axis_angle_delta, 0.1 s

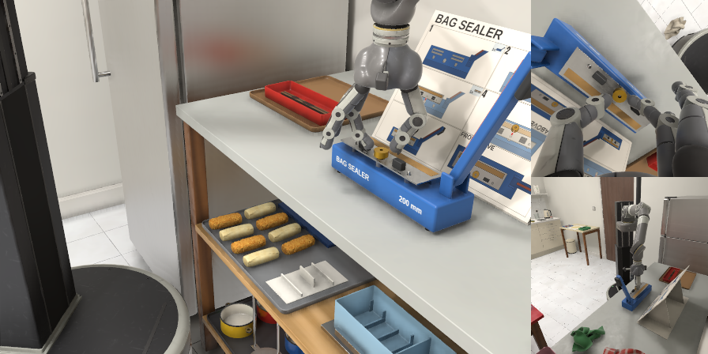R 745 -173 105, 0 0 -100, -98 22 0, 27, tips 0 -25 176, 30 95 176, 0 24 179, -30 95 176. Base. Camera 666 -1195 547, -11 88 -46, 99 12 -1

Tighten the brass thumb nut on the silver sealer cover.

position: 0.0 -0.1 0.2; rotation: 0.00 0.00 1.00 23.0; gripper: 3.4; thumb: 0.0 -0.5 0.0; index: 0.0 2.0 -1.1; middle: 0.0 0.2 0.0; ring: 0.0 2.0 -1.1
base: 0.0 0.0 0.0
